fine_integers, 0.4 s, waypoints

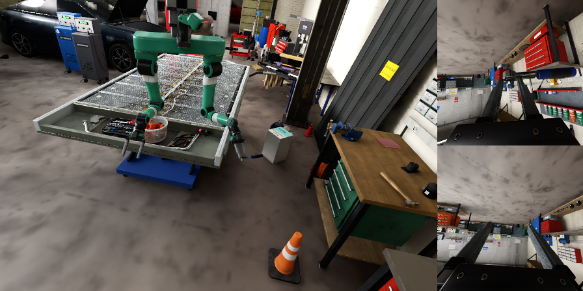R 316 -314 238, 78 -28 -56, 34 94 0, 80. L 391 349 242, 86 12 -50, -14 99 0, 31. Base. Camera 1422 -105 1064, -79 22 -56, 21 97 9
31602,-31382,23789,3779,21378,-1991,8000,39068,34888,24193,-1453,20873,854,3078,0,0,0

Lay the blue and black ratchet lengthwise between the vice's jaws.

31575,-31399,23804,3779,21379,-1994,8000,38927,34832,24237,-1432,20869,894,0,4453,5723,-7
